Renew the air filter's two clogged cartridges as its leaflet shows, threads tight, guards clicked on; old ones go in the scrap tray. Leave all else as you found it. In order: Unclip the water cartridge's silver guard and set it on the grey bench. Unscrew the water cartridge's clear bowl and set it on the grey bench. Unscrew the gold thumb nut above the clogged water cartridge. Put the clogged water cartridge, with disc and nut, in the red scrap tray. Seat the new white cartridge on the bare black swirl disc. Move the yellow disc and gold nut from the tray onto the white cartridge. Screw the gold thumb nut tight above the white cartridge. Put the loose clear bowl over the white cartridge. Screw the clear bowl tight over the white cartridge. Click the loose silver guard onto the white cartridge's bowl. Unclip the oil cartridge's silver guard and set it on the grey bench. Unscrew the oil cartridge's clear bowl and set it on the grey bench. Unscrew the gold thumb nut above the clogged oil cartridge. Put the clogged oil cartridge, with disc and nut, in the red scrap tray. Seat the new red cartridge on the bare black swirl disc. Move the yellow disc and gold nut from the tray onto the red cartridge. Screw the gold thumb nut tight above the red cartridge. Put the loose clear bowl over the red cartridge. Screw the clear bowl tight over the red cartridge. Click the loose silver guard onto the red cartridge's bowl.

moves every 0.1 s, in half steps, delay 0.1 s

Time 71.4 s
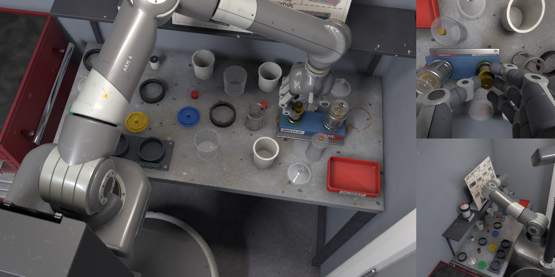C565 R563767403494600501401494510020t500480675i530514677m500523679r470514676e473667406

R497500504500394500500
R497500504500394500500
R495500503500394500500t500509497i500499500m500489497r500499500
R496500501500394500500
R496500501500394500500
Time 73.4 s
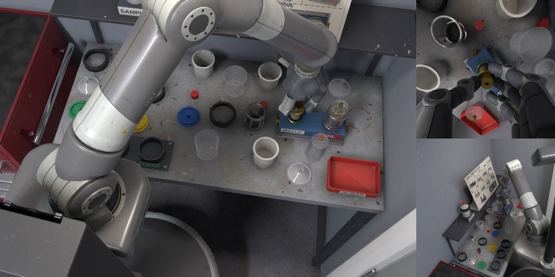C565 R562767402505600504566494575019t500480675i530513677m500523679r470512676e492633366

R503502496500394500500
R502500498502394500500
R502500500500394502500
R504502501500394502500
R504500501500396500500
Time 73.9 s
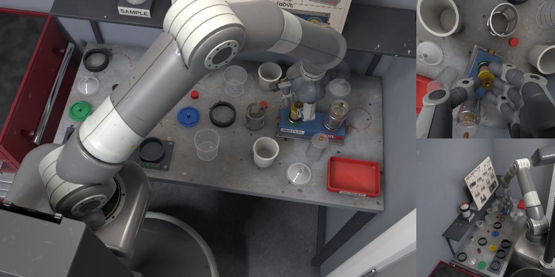C565 R562767402498600506470494595019t500480675i530513677m500523679r470512676e501635355

R502500500500396500500
R502502502500394500500
R501502504500394500500
R499500504500418500500t500504499m500493498
R496500501500462500500t500501500m500500501
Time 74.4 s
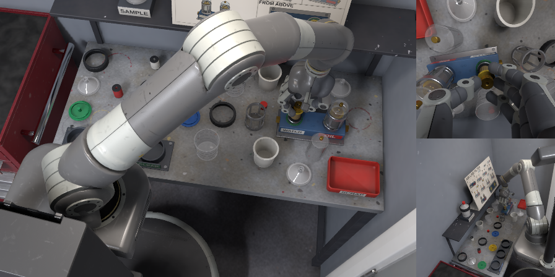C565 R563767402494600502403494525019t500480675i530513677m500523679r470512676e508639348

Rt500499500i500502500m500502500r500502500
R496500499500500500500t500498500i500503500m500503500r500503500
R498502500t500497499i500505500m500504499r500505500
Rt500492500i500511501m500507500r500511501
Rt500485500i500516501m500508499r500516501
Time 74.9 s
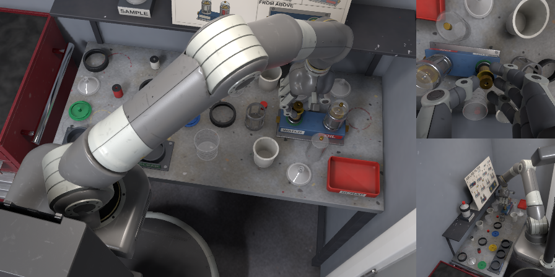C565 R563767402494600501400494507025t500477676i530516677m500526679r470515676e509639348

Rt500488500r500514501
Rt500494500m500502499r500509501
Ri500504500
hold
R500508500500500502500r500501500
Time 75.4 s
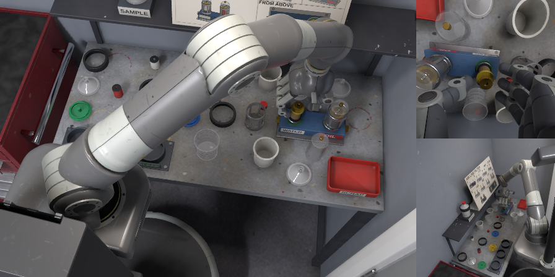C565 R563767403494600501400494508044t500465676i530532678m500533678r470531678e509639348

R500524500501500506500r500501500
R500536500500500508500
R500538500
R500528500t500508500i500492500m500491500r500492500
R502512500t500512500i500489500m500488500r500488500
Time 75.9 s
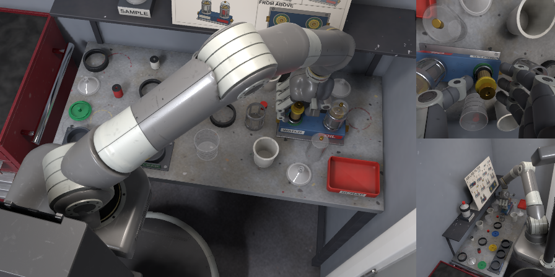C565 R563775403490599501401490508044t500465676i530532678m500532678r470532678e513645349

Rt500512500i500489500m500487500r500488500
R502500500t500505500i500496500m500494500r500495500
R502498500t500499500i500496500m500499499r500496500
R500494500t500503499i500499500m500496499r500499500
R500492500t500507498i500498499m500494498r500497499
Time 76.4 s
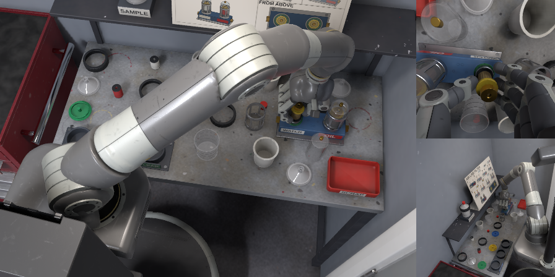C565 R563775403490599501401490508026t500474676i530521678m500523679r470520678e513646349

R500490500t500512496i500497498m500492497r500496498
R500492500m500491497
Ri500497499m500490497r500497499
Rm500489497
hold
Rr500499500
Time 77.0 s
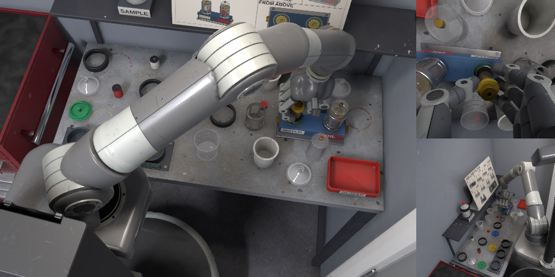C565 R563774403490599501401490508023t500478675i530517676m500524679r470515676e513645349

Rm500488497
hold
R500496500500508500500
R500492498500524500500
R498486498500534500500
R498482498500536500500
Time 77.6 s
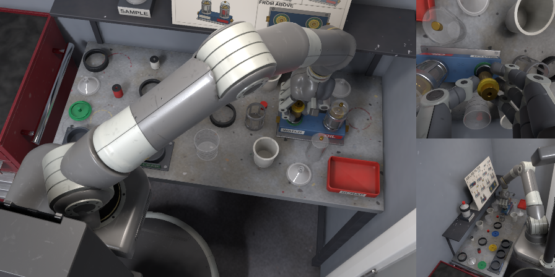C565 R563773403490599502402490516023t500478675i530516676m500524679r470514676e512644349

R500480500500536500500
R500478500500536500500
R498472498500536500500
R498468498500536500500
R500464498500536500500
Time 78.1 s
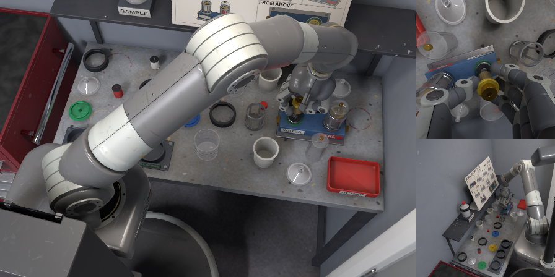C565 R563767402491599505413490549023t500478675i530516676m500524679r470514676e508639348

R500464498500536500500
R503466493500536500500
R512472482500536500500
R519480473500536500500
R523488466500536502500
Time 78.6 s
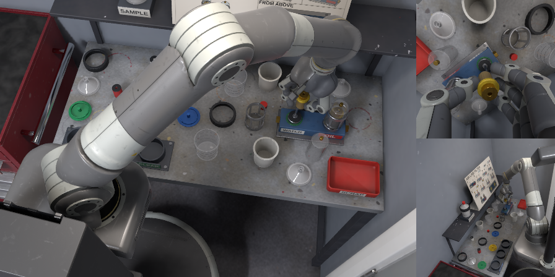C565 R564758400494600508436490576023t500478675i530516676m500524679r470514676e503633347

R525492462500536502500t500508498m500487496
R525494462500536500500
R525496462500536500500
R525498462500536500500
R525502462498536500500
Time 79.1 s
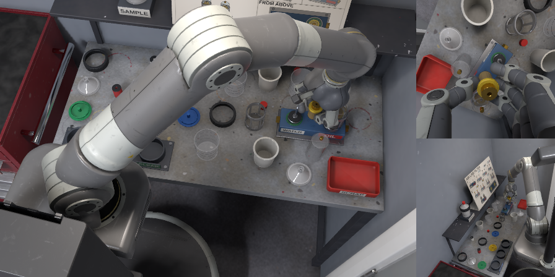C565 R571756390496599510466490593023t500478675i530516676m500524679r470514676e502631344

R525502464498536500500
R525504464500536498500
R525506462500536498500
R525506462500536500500
R525508464500536500500
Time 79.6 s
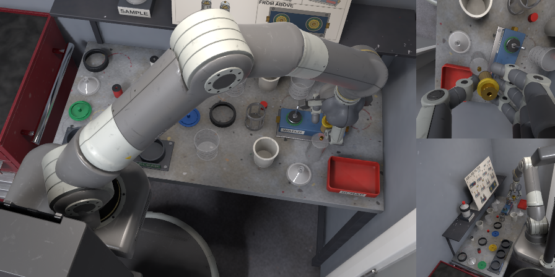C565 R579757380500600510501490600022t500478675i530516676m500524679r470514676e503632343

R525510466500536500500
R525512464500536500500
R525514464500536498500i500499500m500486495r500499500
R523518466500536498500
R520520467500536500500
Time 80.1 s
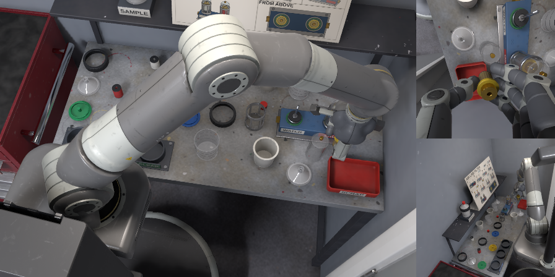C565 R586760370504599509535490593022t500478675i530516676m500524679r470514676e505634343

R522522470500536500500
R522524470498536500500
R519528473498536500500
R519530477500536498500
R515534476500536498500
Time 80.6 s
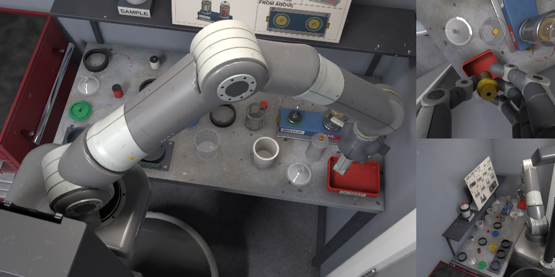C565 R592767362506600507565491575022t500478675i530516676m500524679r470514676e509639344

R512538482500538500500
R509542485500536500500
R507538493500536498500
R503532496500536498500
R498522500500528500500
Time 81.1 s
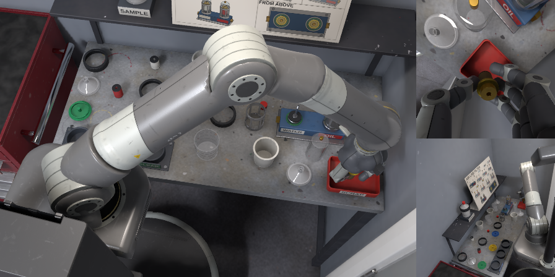C565 R595777357509600505587490548022t500478675i530516676m500524679r470514676e513645348

hold
R500500500
hold
hold
R500514498500500498500
